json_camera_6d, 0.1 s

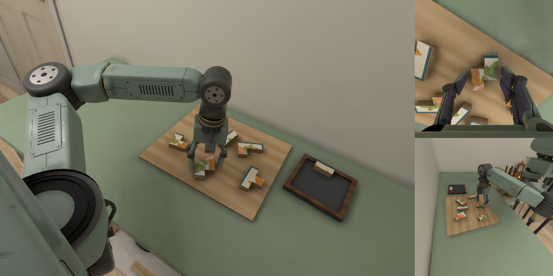R -3 66 717, -9 73 68, -100 -9 -4, 68. Base. Camera 581, 9 -73 -68
{"arm": {"position": [-0.003, 0.066, 0.717], "rotation": [-0.036, 0.679, -0.733, -0.995, -0.092, -0.036], "gripper": 0.068}, "base": [0.000, 0.000, 0.000]}

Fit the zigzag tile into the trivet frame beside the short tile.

{"arm": {"position": [-0.004, 0.072, 0.722], "rotation": [-0.036, 0.679, -0.733, -0.995, -0.091, -0.035], "gripper": 0.068}, "base": [0.000, 0.000, 0.000]}
